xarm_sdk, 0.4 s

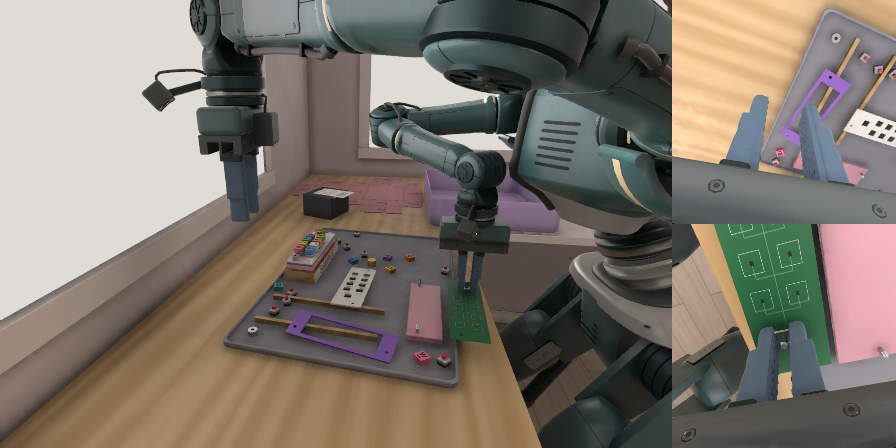R 211 -1 60, -1 1 -100, 99 -13 -1, 11. L 541 197 255, 0 0 -100, 0 -100 0, 26. Base. Camera 376 629 390, 11 -94 -33, -99 -12 0
right.set_servo_cartesian([210.6, -0.7, 60.0, -179.6, -0.4, 82.6])
right.set_gripper_position(83)
left.set_servo_cartesian([541.2, 196.7, 255.5, -179.7, 0.2, 0.1])
left.set_gripper_position(203)
base.move(0.0, 0.0, 0.0)

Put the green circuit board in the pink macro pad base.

right.set_servo_cartesian([249.0, -21.8, 62.1, -179.3, -2.1, 83.1])
right.set_gripper_position(3)
base.move(-0.2, 0.0, 0.0)
